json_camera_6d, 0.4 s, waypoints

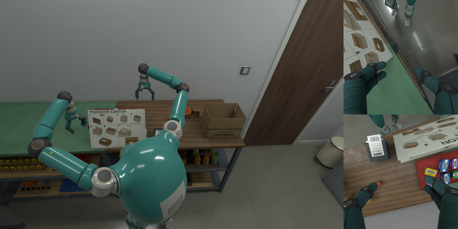R -200 -128 1350, -4 76 65, -99 -14 9, 100, tips 0 -59 146, 12 58 147, -12 58 146. L -597 85 1140, -3 76 65, -49 56 -67, 61, tips 0 40 146, 12 -39 146, -12 -39 146. Base. Camera 1135, 4 -75 -66
{"right": {"position": [-0.200, -0.128, 1.350], "rotation": [-0.157, 0.634, -0.757, -0.987, -0.135, 0.091], "gripper": 0.100, "thumb": [0.000, -0.059, 0.146], "index": [0.012, 0.058, 0.147], "middle": [-0.012, 0.058, 0.146]}, "left": {"position": [-0.597, 0.085, 1.140], "rotation": [0.873, 0.337, -0.352, -0.487, 0.558, -0.672], "gripper": 0.061, "thumb": [0.000, 0.040, 0.146], "index": [0.012, -0.039, 0.146], "middle": [-0.012, -0.039, 0.146]}, "base": [0.000, 0.000, 0.000]}

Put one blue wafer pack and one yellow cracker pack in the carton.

{"right": {"position": [-0.199, -0.128, 1.350], "rotation": [-0.160, 0.629, -0.761, -0.986, -0.141, 0.091], "gripper": 0.099, "thumb": [0.000, -0.059, 0.146], "index": [0.012, 0.058, 0.147], "middle": [-0.012, 0.058, 0.147]}, "left": {"position": [-0.596, 0.084, 1.140], "rotation": [0.873, 0.338, -0.352, -0.487, 0.558, -0.672], "gripper": 0.061, "thumb": [0.000, 0.040, 0.146], "index": [0.012, -0.039, 0.147], "middle": [-0.012, -0.039, 0.146]}, "base": [0.057, 0.067, 0.107]}
